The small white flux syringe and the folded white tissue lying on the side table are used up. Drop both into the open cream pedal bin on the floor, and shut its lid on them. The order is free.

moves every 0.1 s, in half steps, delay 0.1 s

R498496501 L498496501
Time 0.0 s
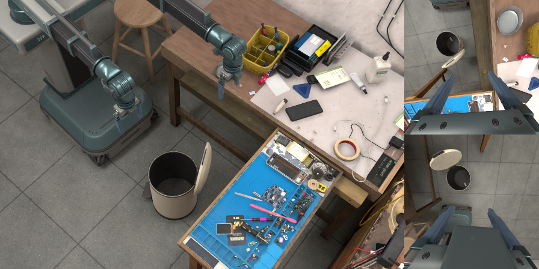C561 R445851453500600500432500427080e428788472 L536851494500600500569500573080e518788512

R491496498500502500500 L504496501501506498500
R478496494500504500500 L513496503507514494500
R456496485500508500500 L528494505513526488500
R434496479500512500500 L543492507521538484500
R416496473500516500500 L556486508528550480500
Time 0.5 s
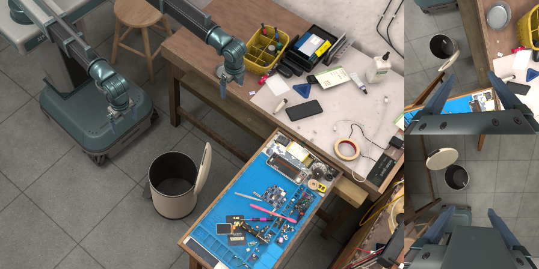C561 R440851451500600500429500429080e423788471 L539851494504600505576493565080e518788509

R403496473500520500500 L563478510534556480464
R396496477500520500500 L567472509538558481500
R395496481498520501500 L569464508541558483500
R394496485498522501500 L569458508546556485500
R391496488500522500500 L569450508549554489500
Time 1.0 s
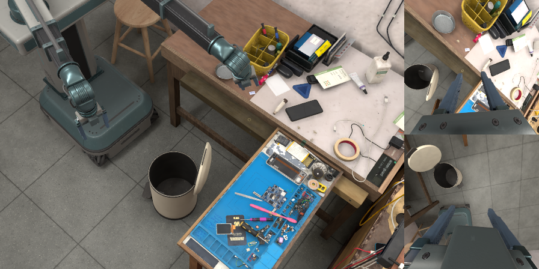C561 R414851444500600500418500443080e401788467 L557845496530592527593466513044e521788498

R399496494500520500500 L569444508551550490500
R406498499499518502500 L569438508556548491500
R426498502499516502500 L569434508559546494500
R451498503500510500500 L569428508559542496500
R474496503500506500500 L566426507560536498500
